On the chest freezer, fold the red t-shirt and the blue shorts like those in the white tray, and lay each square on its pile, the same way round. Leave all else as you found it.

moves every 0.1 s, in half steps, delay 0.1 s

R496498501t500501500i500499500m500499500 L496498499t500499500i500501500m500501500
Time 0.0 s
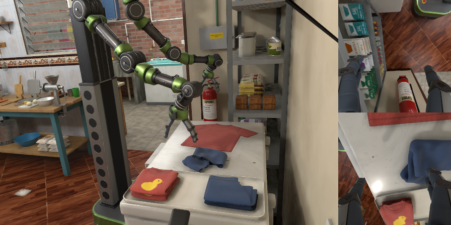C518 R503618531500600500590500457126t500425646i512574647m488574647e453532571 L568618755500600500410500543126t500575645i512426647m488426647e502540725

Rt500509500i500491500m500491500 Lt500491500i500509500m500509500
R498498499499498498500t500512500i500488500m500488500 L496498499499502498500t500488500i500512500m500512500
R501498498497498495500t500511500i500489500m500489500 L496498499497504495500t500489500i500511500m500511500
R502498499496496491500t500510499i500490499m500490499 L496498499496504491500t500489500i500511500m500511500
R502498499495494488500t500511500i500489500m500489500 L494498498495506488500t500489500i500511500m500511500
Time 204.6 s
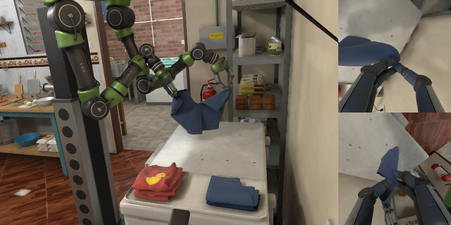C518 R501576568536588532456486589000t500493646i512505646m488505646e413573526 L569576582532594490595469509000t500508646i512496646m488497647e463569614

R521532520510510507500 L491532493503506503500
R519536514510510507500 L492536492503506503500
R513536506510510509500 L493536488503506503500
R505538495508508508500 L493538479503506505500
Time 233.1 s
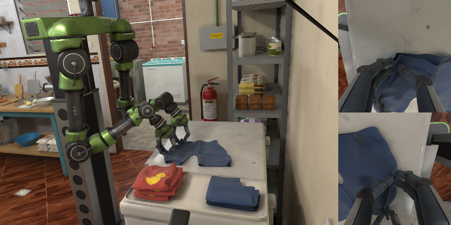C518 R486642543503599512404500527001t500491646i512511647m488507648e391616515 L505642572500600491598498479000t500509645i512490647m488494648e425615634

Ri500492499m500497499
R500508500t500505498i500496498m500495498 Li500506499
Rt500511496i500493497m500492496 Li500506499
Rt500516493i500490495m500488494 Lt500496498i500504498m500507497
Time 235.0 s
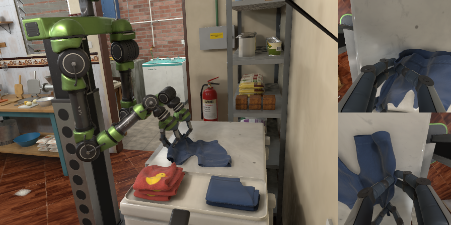C518 R492631542502599512403499526000t500491646i512508647m488506648e401617518 L508634571497600492598501479000t500509644i512496646m488497647e432616628

R553446488502500507500 L538466492502500507500
R558452487502500507500 L540470490502500507500
R562458486504498509500 L542474491502500509500
R564462485503498513500 L544476491503502513500
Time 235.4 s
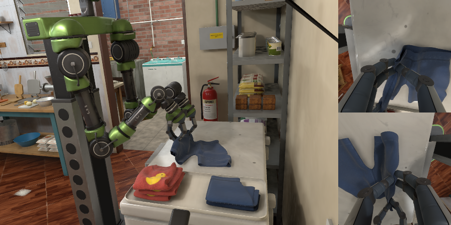C518 R501622540498599513404495526000t500491646i512508647m488506648e416616522 L514629570494600493598505479000t500509644i512496646m488497647e440617621

R567466483502498515500 L544478490502502515500
R569470482502498515500 L546482490504502516500
R571478483504498516500 L547486488504502516500
R573486483504498516500 L549492489505502518500
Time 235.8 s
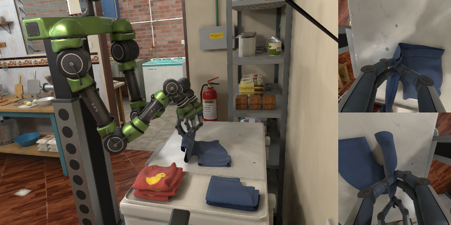C518 R512616537490598515404487525000t500492646i512508647m488506648e432612523 L521626568486599494597513478000t500509644i512496646m488497647e451615615

R573496483505498520500 L549498489505502520500
R575506484504498522500 L551502487506502522500
R576512482506498524500 L551506487506502524500
R573518483506496522500i500494497 L549510489506502524500
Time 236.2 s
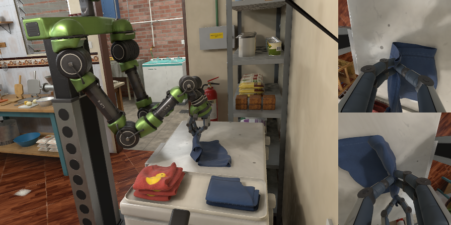C518 R524615534479596517406476523000t500492646i512508647m488506648e447605523 L529625566475597497594524477000t500509644i512496646m488497647e463612609

R569524482506498522500t500511495i500493497m500490496 L546514490504502522500
R563534484505498520500t500512495i500492497m500489495 L542518491504502522500
R558542485504498522500t500513494i500491497m500488495 L540522490504502522500
R556550486505498520500t500514493i500490496m500487494 L538528492504502522500
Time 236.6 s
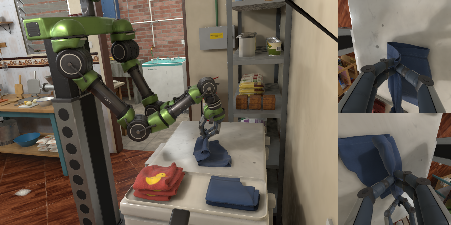C518 R535619532466592520410462521000t500492646i512508647m488506648e460597521 L537627564462592501590537477000t500509644i512496646m488497647e474607604

R551554487505498520500t500515492i500489495m500486493 L533532493505502520500
R544556490505498518500 L529532494505502518500
R538554492504498516500t500515493 L524530494506500516500
R529548494504498514500m500486494 L518528495504500516500
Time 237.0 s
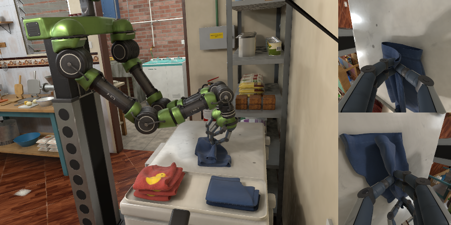C518 R544628530455586522415451518000t500492646i512507647m488506648e469589520 L543632563451587504584549477000t500509644i512496646m488497647e482602601

R521540493503498511500 L513524497503500513500
R514532496502498509500 L509518498502502509500
R507522496 L504512499
R502512499499500502500t500511495i500493497m500489495 L502506499501500502500
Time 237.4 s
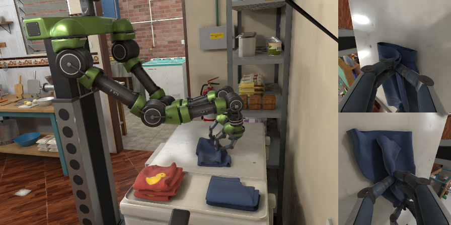C518 R548635529448582523419444516000t500492646i512507647m488507648e476581519 L546636562444582506580556478000t500509644i512496646m488497647e486599600

Rt500508497i500495498m500491496
hold
hold
hold
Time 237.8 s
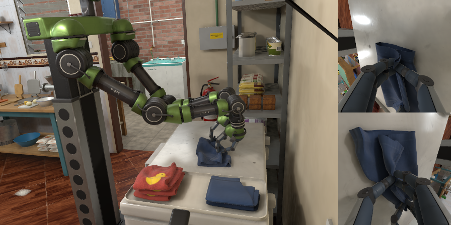C518 R549637528447582523419443516000t500492646i512507647m488507648e477580519 L546637562443582506579557478000t500509644i512496646m488497647e487598599

R496498501t500506497i500497498m500494497 L496498501t500491496i500506496m500508495
R494498500t500497499i500505500m500503499 L493498502t500501499i500496499m500497498
Rt500487499i500513500m500513499 Lt500512501i500485500m500484500
R494496500t500484500i500515500m500517499 L493496502t500516502i500481501m500480501
R494496500t500486500i500513500 Lt500515502i500483501m500481501
R496496501501500498500t500493500i500507500 L496496501499500498500t500507500i500491500m500490500
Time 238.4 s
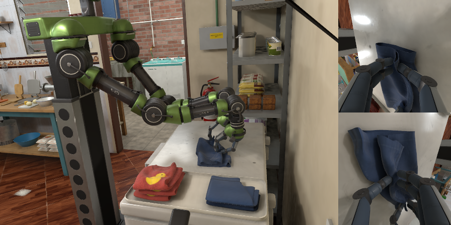C518 R548637528447582523419443516016t500482645i512517647m488515647e477581519 L545637562443582506579557478014t500518645i512485646m488487646e487599600

R496496499 L498496499i500497500
R498494499m500501500 L498494499
R498494499499500498500 L500494500499500498500
R500494500 L502494501
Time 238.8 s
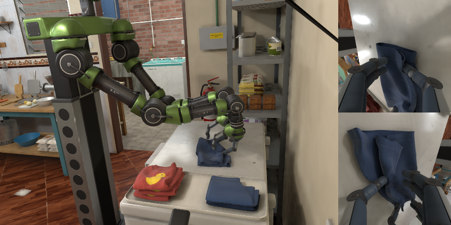C518 R548636528447582523419444516031t500475645i512523647m488524647e476581519 L545637563443582506580556478031t500525645i512477646m488477647e486599600

R504496499499500496500 L504496499499500496500
R507496498 L509496498
R509496496499500496500 L509496498499500496500
R507496498499500496500 L507498498499500496500
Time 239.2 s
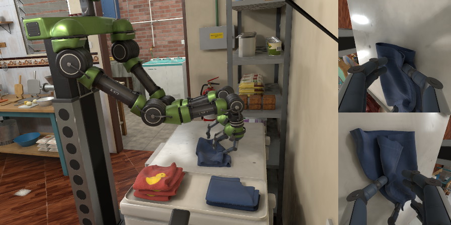C518 R549636528449583522418445516031t500475645i512523647m488524647e476581519 L546636562445583506581555478031t500525645i512477647m488477647e486599600

R507496498500500494500 L507498498500500494500
R509496498498500491500 L509496496498500491500
R513494497497500489500 L514494496497500489500
R516492496497500487500 L516492496497500487500
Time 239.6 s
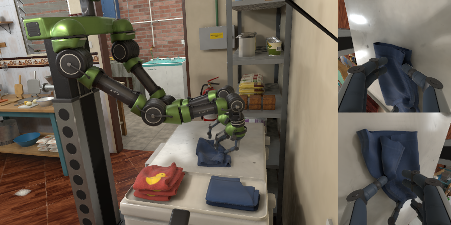C518 R551635528451584522416448516031t500475645i512523647m488524647e476581519 L548636562447585505582552478031t500524645i512477647m488477647e487599600

R511490497496500484500 L513490497496500484500
R507486496497500482500 L507486498497500482500
R501480498495500480500 L502478499495500480500
R498470499496500478500 L496472501496500478500
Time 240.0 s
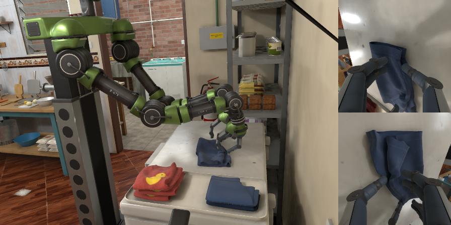C518 R553634527458589520413455517031t500475645i512523647m488524647e475583519 L551635561454589503586545477031t500524645i512477647m488477647e486600600

R493462502494500478500 L494462500496500478500
R491456502494500478500 L492458500496500478500
R491456502496500478500 L492456500496500478500
R492460500495500480500 L491458502494500478500
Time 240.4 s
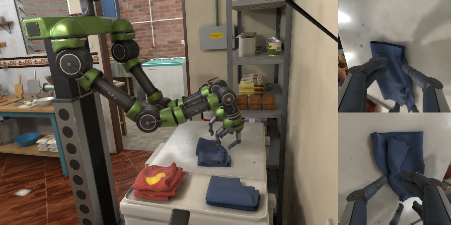C518 R554629527470594517408467518031t500475645i512523647m488524647e469589520 L551630561465594501591534476031t500524645i512477647m488477647e481602601

R490464499497504481500 L491462504495500480500
R486470498496508484500 L488464505495498482500
R484472498496512484500 L486468504496498484500
R480476497496512486500 L484470506496498486500
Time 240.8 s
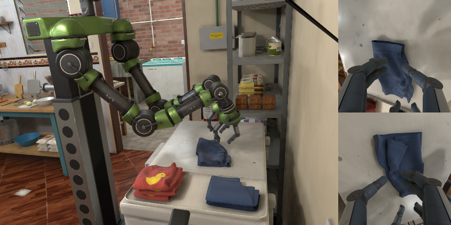C518 R553623527481597516405478521031t500475645i512523647m488524647e465593520 L550624562477597498594522475031t500524645i512477647m488477647e478605603

R477476494496514486500 L481472507496498486500
R472478490497514487500 L479472509496496486500
R468480487497514487500 L474474511496496484500
R466482486497512487500 L472474511498496485500
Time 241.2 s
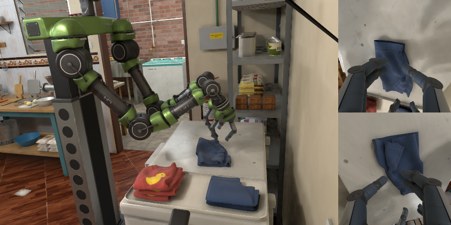C518 R550620526490598514405486528031t500475645i512523647m488524647e460597521 L548619563485599495596514476031t500524645i512477647m488477647e474607604

R464486486495512488500 L470478512497498487500
R464486486497512489500 L472480511497498487500
R466490486497510489500 L474484511497498489500
R470492488498508491500 L479488509496498491500
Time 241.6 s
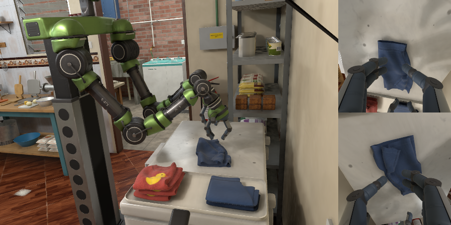C518 R545617524498599513407493535031t500475645i512523647m488524647e453602521 L543615564493600493597505477031t500524645i512477647m488477647e469609606

R477496492498506493500 L483492508498498493500
R485498494 L488494505
hold
R496500499500502500500
